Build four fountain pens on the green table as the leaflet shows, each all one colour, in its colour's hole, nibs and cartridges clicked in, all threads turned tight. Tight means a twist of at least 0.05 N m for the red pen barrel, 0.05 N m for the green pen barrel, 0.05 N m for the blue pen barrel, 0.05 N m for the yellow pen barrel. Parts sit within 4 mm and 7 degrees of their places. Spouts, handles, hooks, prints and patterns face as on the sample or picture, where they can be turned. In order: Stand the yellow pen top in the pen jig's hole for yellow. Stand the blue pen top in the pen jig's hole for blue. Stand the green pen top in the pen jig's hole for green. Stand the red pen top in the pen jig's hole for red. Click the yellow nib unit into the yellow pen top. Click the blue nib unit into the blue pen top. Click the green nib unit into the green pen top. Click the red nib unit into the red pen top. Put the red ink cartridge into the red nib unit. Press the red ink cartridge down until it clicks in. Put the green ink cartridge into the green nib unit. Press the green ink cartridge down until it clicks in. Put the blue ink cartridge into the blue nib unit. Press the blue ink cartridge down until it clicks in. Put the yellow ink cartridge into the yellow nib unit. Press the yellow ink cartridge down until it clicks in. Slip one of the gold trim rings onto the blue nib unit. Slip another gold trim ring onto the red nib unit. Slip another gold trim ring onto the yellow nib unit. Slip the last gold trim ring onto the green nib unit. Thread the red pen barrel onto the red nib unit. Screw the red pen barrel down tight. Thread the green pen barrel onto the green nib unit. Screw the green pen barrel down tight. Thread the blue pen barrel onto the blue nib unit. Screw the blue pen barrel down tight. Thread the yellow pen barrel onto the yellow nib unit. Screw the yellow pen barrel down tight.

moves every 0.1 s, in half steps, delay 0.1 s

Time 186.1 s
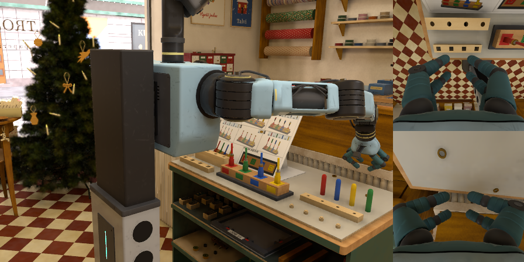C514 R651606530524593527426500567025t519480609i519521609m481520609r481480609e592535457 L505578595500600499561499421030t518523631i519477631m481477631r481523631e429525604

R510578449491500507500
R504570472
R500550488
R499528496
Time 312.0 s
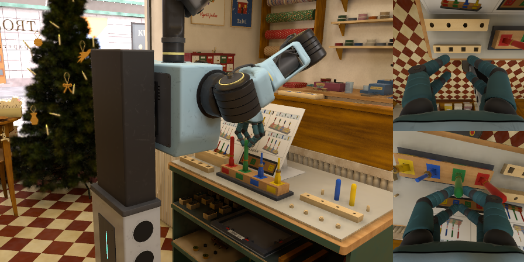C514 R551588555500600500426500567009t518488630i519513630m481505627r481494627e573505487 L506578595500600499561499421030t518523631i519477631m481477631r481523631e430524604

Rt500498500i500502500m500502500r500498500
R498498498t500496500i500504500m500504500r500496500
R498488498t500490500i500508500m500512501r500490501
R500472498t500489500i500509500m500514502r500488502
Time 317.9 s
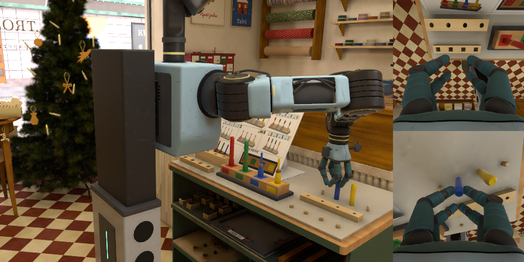C514 R614607512500600501530501405011t518488631i519514631m481506628r481493628e593527442 L506578595500600499561499421030t518523631i519477631m481477631r481523631e430524604

R500412498i500488495m500497499r500503499
R498388498t500506498i500489496m500498500r500501500
R496376499498498500500i500490496m500499500
R492374499498490500500t500505498i500491497m500501500r500499500e491452495
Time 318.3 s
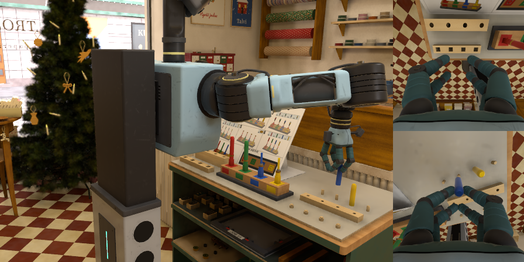C514 R614590511500600501530501405011t518487631i519514631m481506628r481492628e592522439 L506578595500600499561499421030t518523631i519477631m481477631r481523631e430524604

R484376502498478500500t500504499i500493498m500502501
R469392505498452500500t500503499i500494498m500503501r500497501
R454414509500426500500
R439446513500398502500i500494498
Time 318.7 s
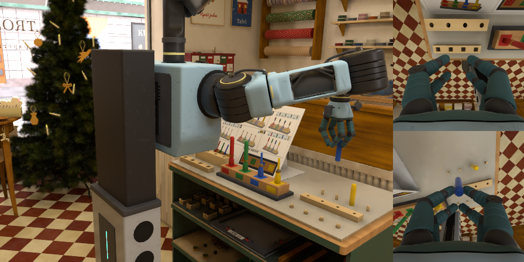C514 R611573512501600500546500411012t518487631i519515631m481508629r481491629e591516438 L506578595500600499561499421030t518523631i519477631m481477631r481523631e430524604

R431470518500382502500
R426488521498372502500t500505499i500492497m500499500r500501500e501496518
R425496525500368500500t500505498m500498499r500502499e501494522
R427500529500366500500i500491496e502496529
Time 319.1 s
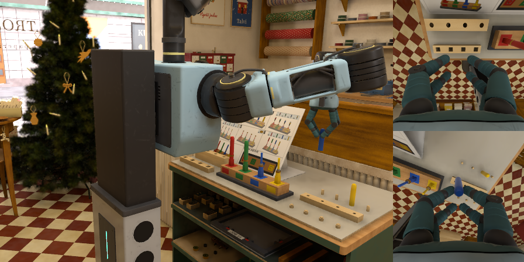C514 R598568516500600500595500468011t518487631i519515631m481508629r481490629e590514440 L506578595500600499561499421030t518523631i519477631m481477631r481523631e430524604

R426500533500364500500t500504499i500493498m500501500r500500499e503500537
R427500540500364502500t500503499i500494498m500502501r500498501e502500541
R425500541500366502500t500505498i500491497m500499500r500501500
R424500545500366502500
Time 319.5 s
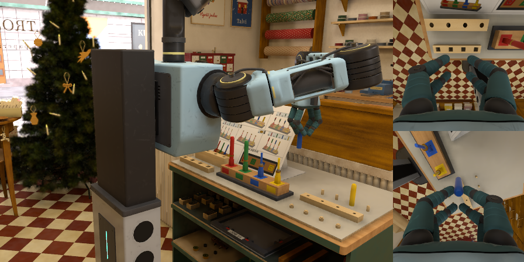C514 R586568523500600500589500545011t518487631i519514631m481509629r481490629e591513446 L506578595500600499561499421030t518523631i519477631m481477631r481523631e430524604

R422498549500366500500i500492497
R420498551500366500500t500504499m500500499r500499500
R419500553500372502500i500493497m500501500e492502570
R426502546500388502500i500494498m500502501e488500565
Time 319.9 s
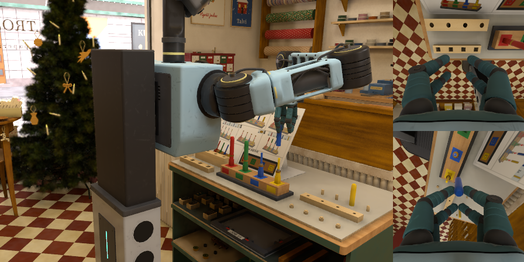C514 R573568531501600499532500595011t518487631i519514631m481507628r481490629e590514457 L506578595500600500561499421030t518523631i519477631m481477631r481523631e430524604

R438504537502408502500
R458508522502440500500i500492497m500500501r500501500
R476514511502466500500i500493497
R491514503i500493498m500500499r500500501
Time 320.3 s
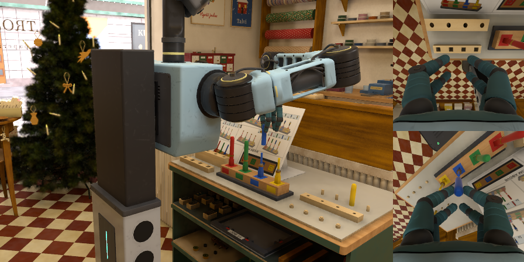C514 R564569537501600500490500599011t518487631i519514631m481508629r481490629e589515464 L506578595500600499561499421030t518523631i519477631m481477631r481523631e430524604

R496512499500494502500t500503499i500495498m500502500r500498501
R498506498i500496499m500503501r500497501
Rt500502499i500496499m500503501r500496501
hold
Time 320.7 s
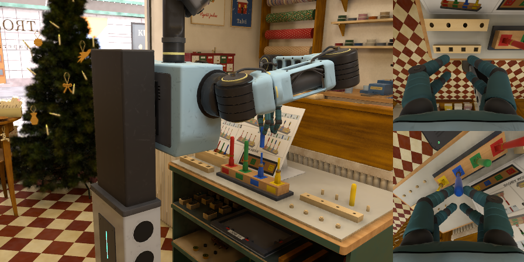C514 R564571537500600500487500599012t518487631i519515631m481510629r481489630e589515465 L506578595500600499561499421030t518523631i519477631m481477631r481523631e430524604

Rm500501500r500499500
Rt500505499i500491497m500497499r500504499
Rt500508498i500487495m500492497r500509497
Rt500509497i500486494m500491496r500509496
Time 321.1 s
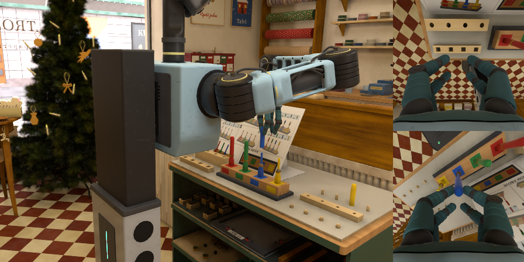C514 R564571537500600500487500599011t518487631i519514631m481509629r481490629e589516465 L506578595500600499561499421030t518523631i519477631m481477631r481523631e430524604

Rt500507497i500489495m500495498r500504498
Rt500505498i500492497m500501500r500499500
Rt500504498i500494497m500503501r500497501
Rt500503499i500495498m500504501r500496501
